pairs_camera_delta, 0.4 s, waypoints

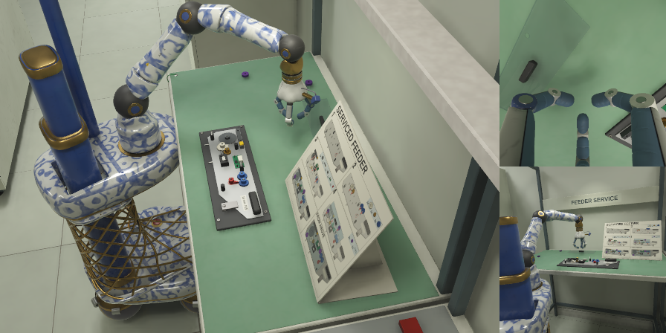R 133 -145 1681, 6 74 67, -96 23 -16, 29, tips 0 -23 133, 19 11 132, -19 11 132. Base. Camera 1093, -7 -74 -67

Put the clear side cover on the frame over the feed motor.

position x=+88 y=-28 z=+47 rotation rx=+0.5 ry=+6.7 rz=+6.3 thumb thumb_x=+0 thumb_y=+0 thumb_z=+0 index index_x=+0 index_y=+0 index_z=+0 middle middle_x=+0 middle_y=+0 middle_z=+0 | base forward=+0 left=+0 turn_left=+0.0
